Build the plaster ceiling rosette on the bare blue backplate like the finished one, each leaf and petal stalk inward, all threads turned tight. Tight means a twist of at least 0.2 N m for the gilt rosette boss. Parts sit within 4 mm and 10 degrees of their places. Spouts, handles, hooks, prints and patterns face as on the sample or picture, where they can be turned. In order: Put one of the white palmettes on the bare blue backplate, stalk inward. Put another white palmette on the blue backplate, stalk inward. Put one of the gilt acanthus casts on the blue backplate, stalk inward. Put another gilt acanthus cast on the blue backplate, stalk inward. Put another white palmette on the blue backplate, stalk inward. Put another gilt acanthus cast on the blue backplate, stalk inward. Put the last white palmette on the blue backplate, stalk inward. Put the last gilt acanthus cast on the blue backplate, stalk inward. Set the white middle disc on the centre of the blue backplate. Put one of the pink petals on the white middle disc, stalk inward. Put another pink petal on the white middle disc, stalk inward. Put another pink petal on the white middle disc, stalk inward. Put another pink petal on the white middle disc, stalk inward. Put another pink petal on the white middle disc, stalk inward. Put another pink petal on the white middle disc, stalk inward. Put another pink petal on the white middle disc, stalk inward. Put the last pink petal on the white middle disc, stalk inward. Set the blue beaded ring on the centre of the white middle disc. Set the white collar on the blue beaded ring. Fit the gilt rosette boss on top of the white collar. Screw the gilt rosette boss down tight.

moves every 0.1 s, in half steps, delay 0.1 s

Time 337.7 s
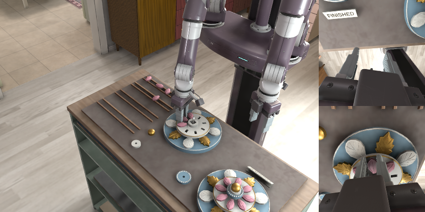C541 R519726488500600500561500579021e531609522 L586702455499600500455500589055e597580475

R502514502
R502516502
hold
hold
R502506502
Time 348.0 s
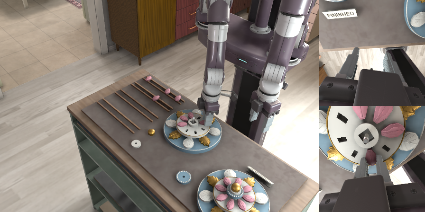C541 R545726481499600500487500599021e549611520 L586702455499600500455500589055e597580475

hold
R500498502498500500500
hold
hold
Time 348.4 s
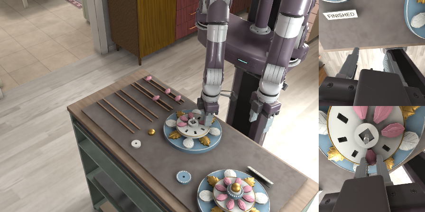C541 R545726481500600500488500599021e548611520 L586702454500600500455500589055e597580475

hold
R500502502
R502504502
hold
R500502502500500500510
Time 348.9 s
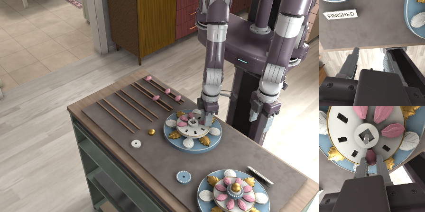C541 R545726481500600500488500599021e548611520 L586702454500600500455500589055e597580475

R499500504500500500506
hold
R502498502
hold
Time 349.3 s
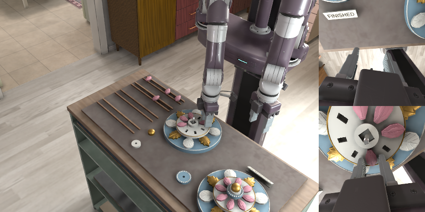C541 R545726481500600500488500599031e548611520 L586702454500600500455500589055e597580475

hold
R499496504
R500482502
R497462506500498500500
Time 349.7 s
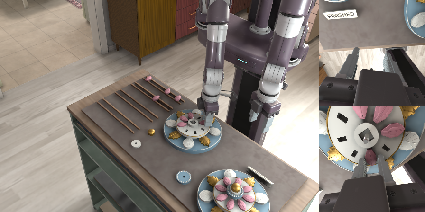C541 R545725481500600500488500599027e548611520 L586702454500600500455500589055e597580475

R485442515500490500500
R468432531500482500511
R448448551500480498500
R431476564500478498500
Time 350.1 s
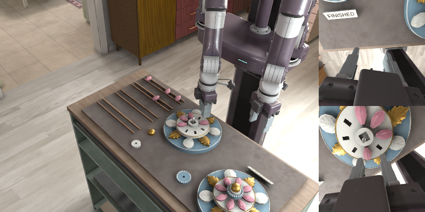C541 R540714485500600499479501598038e547602525 L586702454499600500455500589055e597580475

R419498572502476500500
R417512576502476500500
R417518576502476500500
R417520576500476502500
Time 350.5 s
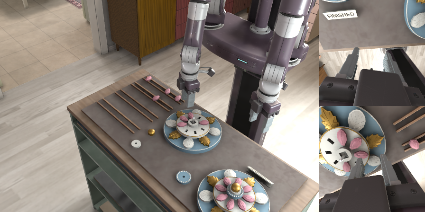C541 R523714500501600500463501593038e537597533 L586702454500600500455500589055e597580475

R416518578500476502500
R416520578502476500500
R417520576502476500500
R419524574500476502500
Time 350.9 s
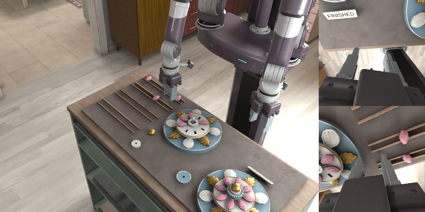C541 R506718515501600500447501585038e524598540 L586702454499600500455500589055e597580475

R429526566500478502500
R441526554502482502500
R460524537502486502500
R478520522
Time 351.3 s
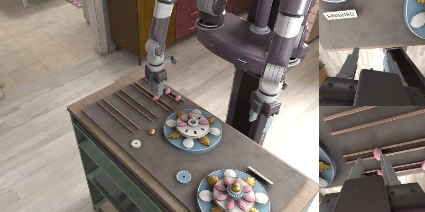C541 R491723528501600500435501576038e513602546 L586702454500600500455500589055e597580475

R492512511500496502500
hold
hold
hold
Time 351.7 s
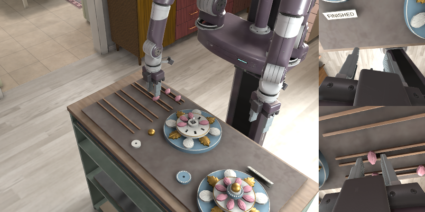C541 R490726530500600500433500574038e510604547 L586702454500600500455500589055e597580475

R502514500
R504528501500498500500
R504536503
R502534502
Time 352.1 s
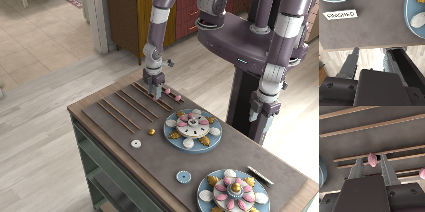C541 R490730529500600500433500574038e509607546 L586702454500600500455500589055e597580475

R502526502
R502514502
R502504502
hold
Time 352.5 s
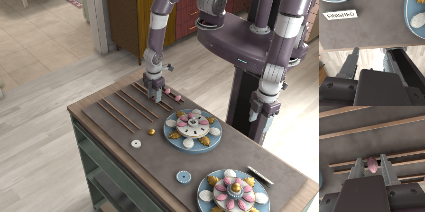C541 R490735530500600500433500574038e508612545 L586702454500600500455500589055e597580475

R500498500500500500496
hold
R502498502500500500496
R502498502500500500496
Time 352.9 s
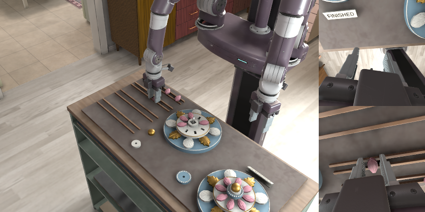C541 R490735529500600500433500574032e508612545 L586702454500600500455500589055e597580475

R502500502500500500496
R500500500500500500496
R500498500500500500496
R502498502500500500496
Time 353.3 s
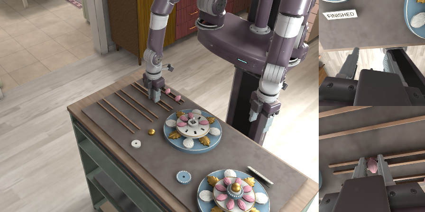C541 R490735529500600500433500574024e507612545 L586702454500600500455500589055e597580475

R502498502500500500496
R502498502500500500496
hold
R502498502500500500496
R500496502
R500484502500500500505
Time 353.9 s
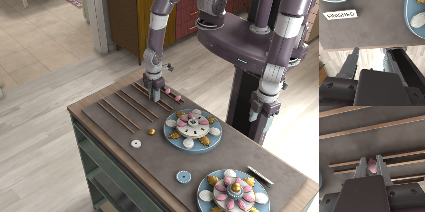C541 R490735530500600500433500574022e508612545 L586702454500600500455500589055e597580475

R502466498
R512452482500498500500
R521444461500496500500
R534450439500494500500
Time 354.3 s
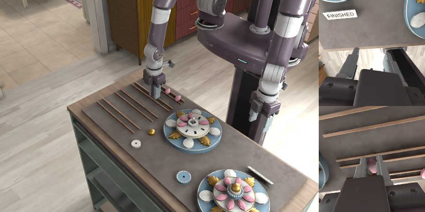C541 R491727527500600500432500573021e510607545 L586702455500600500455500589055e597580475

R543462421500494500500
R549474412500494500500
R547480409498492498500
R547484409498492498500
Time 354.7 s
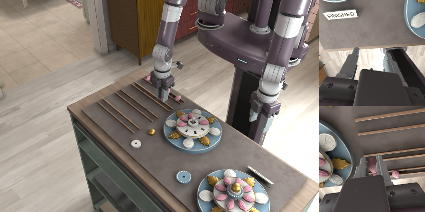C541 R500720510499600501429499570021e519602538 L586702454500600500455500589055e597580475

R549484410498494500500
R549484410498494500500
R549484410498492500500
R547486409498492500500
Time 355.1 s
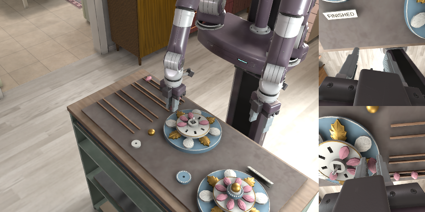C541 R510716491499600501425499566021e528603530 L586702454500600500455500589055e597580475

R547490411498494500500
R541496422498494498500
R534502437
R522508459498496500500
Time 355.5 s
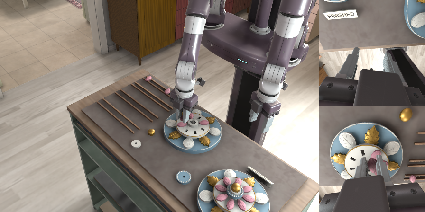C541 R520715473500600501422499563021e534608521 L586702454500600500455500589055e597580475

R512512478
R505508493
R502502500
hold
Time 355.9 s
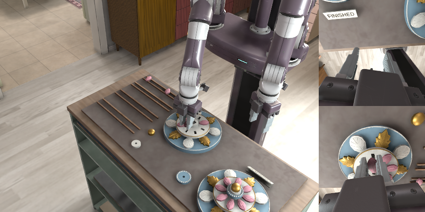C541 R522717468500600500421500562021e536613518 L586702454500600500455500589055e597580475

hold
R499514504
R499530504
R499534504
R499528504
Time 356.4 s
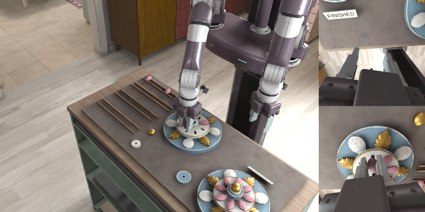C541 R522720468500600500421500562021e536615517 L586702454500600500455500589055e597580475

R499518504
R500512502
R500514502
R500516502
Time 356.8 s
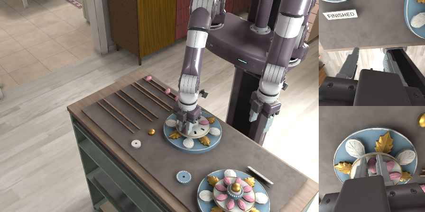C541 R522725468500600500421500562021e535619516 L586702454500600500455500589055e597580475

hold
R502510502
hold
hold
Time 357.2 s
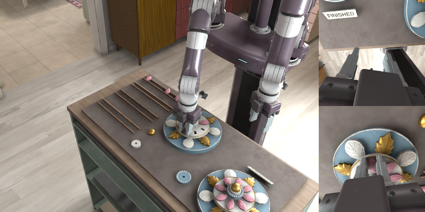C541 R522726468500600500421500562021e535620516 L586702455500600500455500589055e597580475

R501512504
R502514502
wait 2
R502506502
R502500502500498500500
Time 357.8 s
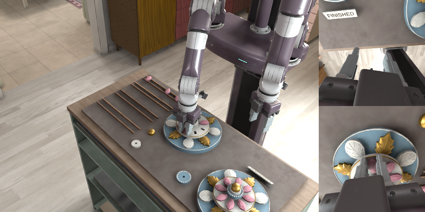C541 R522726468500600500421500562021e535620516 L586702455500600500455500589055e597580475

R502498502
hold
hold
R501502504
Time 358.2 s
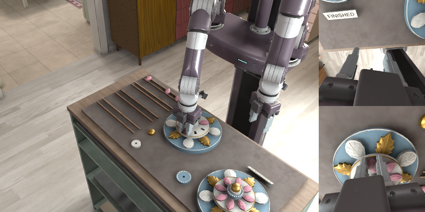C541 R522726468500600500421500561021e535620516 L586702454500600500455500589055e597580475

R502504502
hold
R502500502500500500510
R499500504500500500506
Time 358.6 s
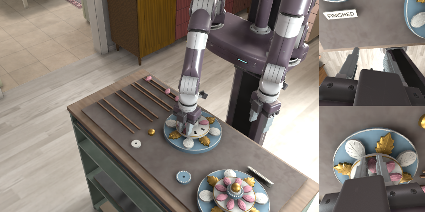C541 R522726468499600500421499561021e535620516 L586702454500600500455500589055e597580475

hold
hold
R502496502
R502482502
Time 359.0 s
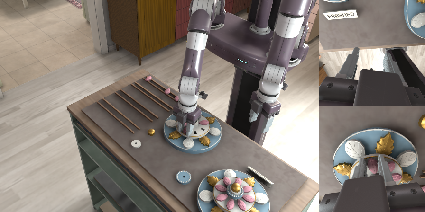C541 R522726468499600500421499561027e535620516 L586702454500600500455500589055e597580475

R499464504
R495444515
R490432531500502498511
R485444548
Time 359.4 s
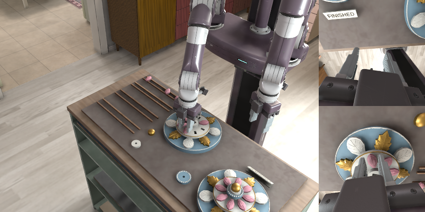C541 R522719469499600500421499561027e536614518 L586702454500600500455500589055e597580475

R478468565
R470490582
R466502593
R465508601500502500500
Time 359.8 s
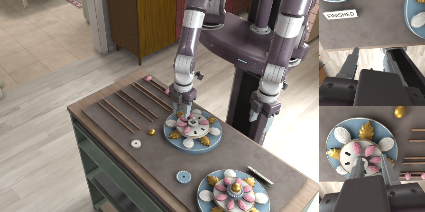C541 R517712482500600500421500562038e533603526 L586702454500600500455500589055e597580475

R464510603
R466510604
R465510601502502500500
R464510603
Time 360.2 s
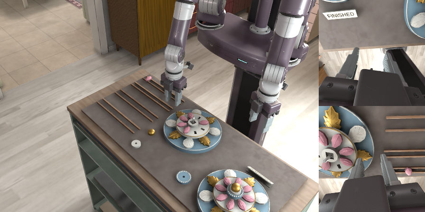C541 R509714502500600499422501562038e527598535 L586702454500600500455500589055e597580475

R464510603
R464510603
R465510601502502500500
R465510601e469502555 Le500500498
